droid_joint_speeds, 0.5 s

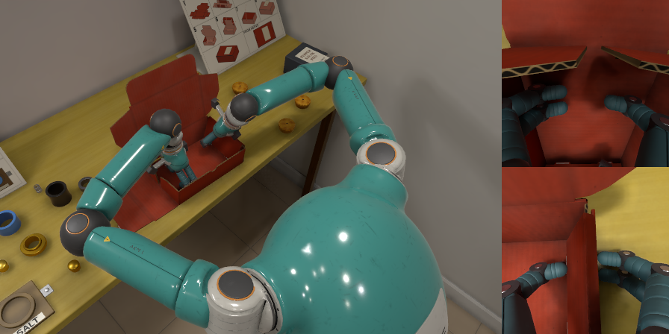R joints 109 63 -71 120 -115 85 -5, 546 -121 14, 49 0 -87, -2 -100 -1, 35, tips 0 -30 129, 12 22 131, -12 23 130. L joints 107 49 -63 100 -91 93 73, 506 52 2, 3 -8 -100, 100 -3 3, 42, tips 0 31 130, 12 -29 128, -12 -28 130. Torso joints 364. Base. Camera -80 407 883, 42 -47 -78, -70 -71 5

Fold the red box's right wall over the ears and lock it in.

[0.00, 0.00, 0.00, 0.02, -0.01, 0.00, 0.02, 0.89, 0.000, 0.001, 0.002, 0.000, -0.015, 0.000, 0.000, -0.015, 0.000, 0.06, 0.01, 0.04, -0.02, 0.07, 0.07, 0.00, 0.62, 0.000, 0.000, 0.000, 0.000, -0.001, 0.003, 0.000, 0.005, -0.002, 0.001, 0.000, 0.000, 0.000]
